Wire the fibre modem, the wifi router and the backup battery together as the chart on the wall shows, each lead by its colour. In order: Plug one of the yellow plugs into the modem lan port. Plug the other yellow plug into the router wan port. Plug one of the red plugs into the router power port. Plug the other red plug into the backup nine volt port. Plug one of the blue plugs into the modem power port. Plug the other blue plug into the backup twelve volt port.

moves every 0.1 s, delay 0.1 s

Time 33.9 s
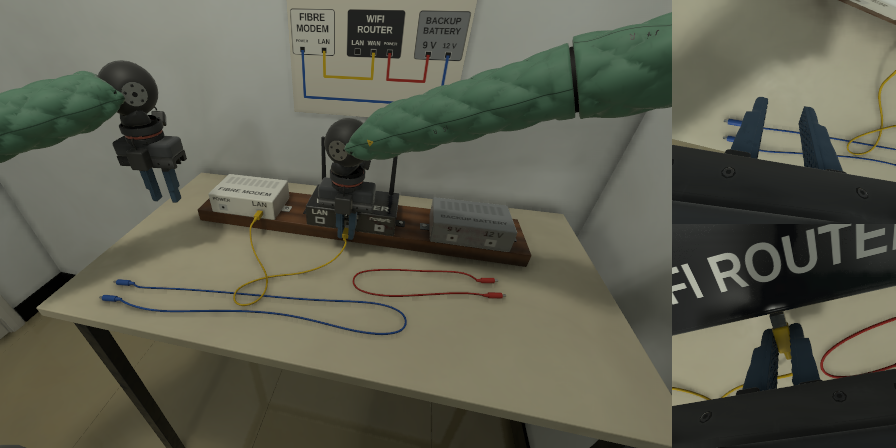C535 R505614396500600500597500477013e601509329 L411591398500600500599500486032e321553311

R501498503
R501499504
R501499504
R502499504
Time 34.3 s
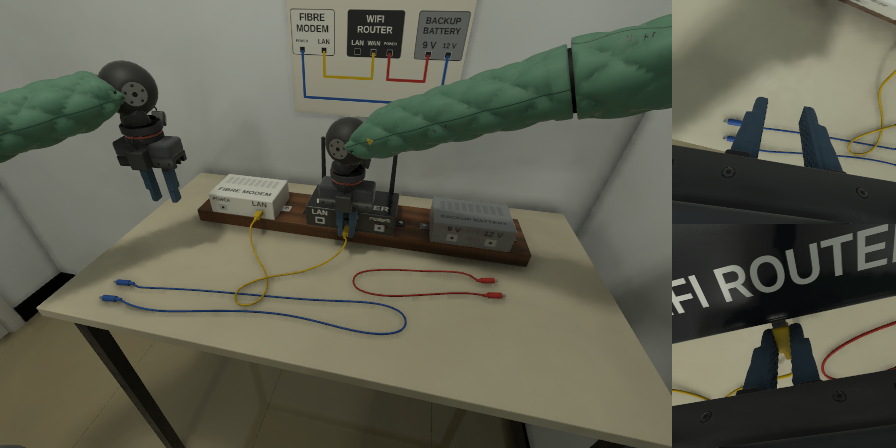C535 R505614398500600500597500477013e601509329 L411591398500600500599500486032e321553311

R502498504
R502498504
R502497505
R502497505
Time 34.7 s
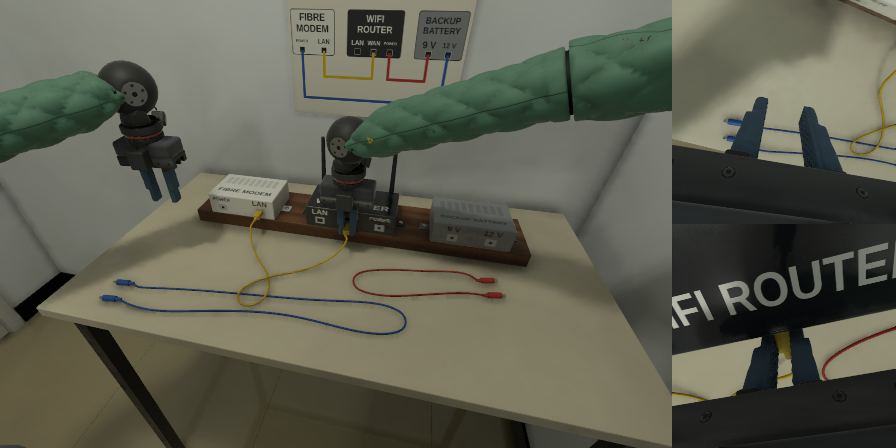C535 R506614400500600500597500476013e601511330 L411591398500600500599500486032e321553312

R502498505
R502498506
R503498508
R503498509
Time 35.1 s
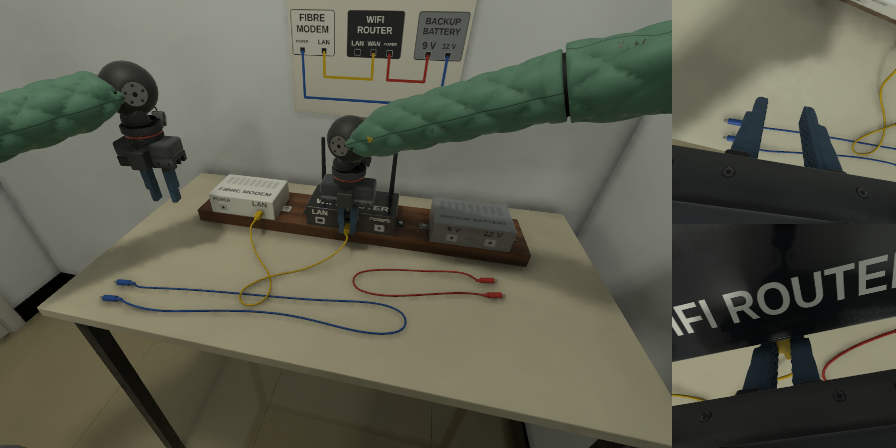C535 R506614401500600499597500477013e601512331 L411591399500600500599500486032e321553312

R503498508
R503498507
R501498499501500500500
hold
